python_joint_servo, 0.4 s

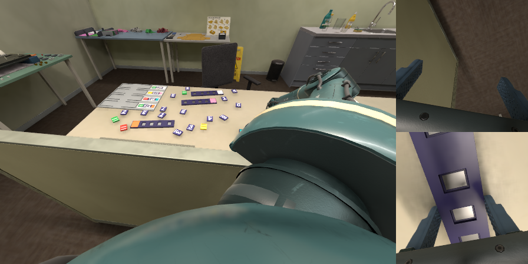R joints 62 88 -118 54 -49 47 -82, 200 -725 13, 0 0 -100, -52 86 0, 63. L joints 114 43 -100 85 -73 98 -138, 506 244 367, 0 0 -100, 0 100 0, 110. Torso joints 410. Base. Head -47 44. Camera 85 -60 592, 49 -52 -70, -73 -69 0
right.servo_j([1.081, 1.545, -2.063, 0.941, -0.858, 0.827, -1.432])
right.gripper.move(0.063)
left.servo_j([1.986, 0.749, -1.749, 1.481, -1.280, 1.705, -2.417])
left.gripper.move(0.110)
torso.move(0.410)
base.move(0.000, 0.000, 0.000)
head.move(-0.816, 0.774)

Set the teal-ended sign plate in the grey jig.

right.servo_j([1.170, 1.640, -1.933, 1.032, -1.091, 0.953, -1.330])
right.gripper.move(0.053)
left.servo_j([1.985, 0.750, -1.750, 1.481, -1.280, 1.704, -2.418])
head.move(-0.814, 0.774)
